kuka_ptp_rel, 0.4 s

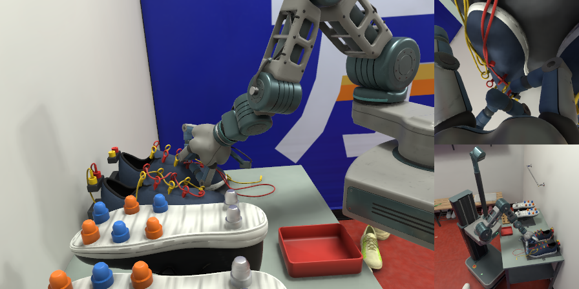R joints 23 -99 42 122 48 -10 -10, 547 261 96, 79 15 -59, 0 97 25, 84, tips 0 -126 136, 21 0 124, 0 -24 99, -21 0 125. Torso joints 572. Base. Camera -122 708 433, 72 -60 -34, -66 -75 -7

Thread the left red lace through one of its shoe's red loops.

PTP_REL {A1 -0.38, A2 2.66, A3 2.19, A4 -2.56, A5 -1.28, A6 -1.13, A7 -0.42}
GRIP(84.2)
